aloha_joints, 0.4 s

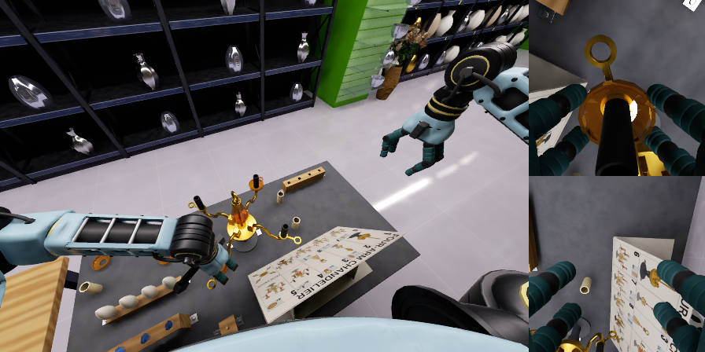R joints 70 86 -52 107 -86 107 1, 399 -433 400, 0 1 -100, -94 -34 0, 58, tips 18 -37 131, 19 37 131, -19 37 131, -19 -37 131. L joints 77 41 -106 135 -116 80 143, 280 91 187, 2 -2 -100, 70 71 0, 43, tips 19 29 131, 19 -30 131, -19 -29 131, -19 29 131. Torso joints 821. Base. Head -10 50. Camera 129 -15 736, 63 -11 -77, -17 -98 0
[1.344, 0.714, -1.849, 2.361, -2.028, 1.389, 2.504, 0.38, 0.019, 0.029, 0.131, 0.019, -0.030, 0.131, -0.019, -0.029, 0.131, -0.019, 0.029, 0.131, 1.214, 1.504, -0.912, 1.861, -1.503, 1.861, 0.014, 0.52, 0.018, -0.037, 0.131, 0.019, 0.037, 0.131, -0.019, 0.037, 0.131, -0.019, -0.037, 0.131, 0.821, 0.000, 0.000, 0.000, -0.174, 0.874]

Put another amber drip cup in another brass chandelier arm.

[1.344, 0.713, -1.850, 2.361, -2.028, 1.389, 2.504, 0.59, 0.019, 0.041, 0.131, 0.019, -0.041, 0.131, -0.019, -0.041, 0.131, -0.019, 0.042, 0.131, 1.214, 1.504, -0.912, 1.862, -1.503, 1.861, 0.015, 0.52, 0.018, -0.038, 0.131, 0.019, 0.037, 0.131, -0.019, 0.038, 0.131, -0.019, -0.038, 0.131, 0.821, 0.000, 0.000, 0.000, -0.173, 0.874]
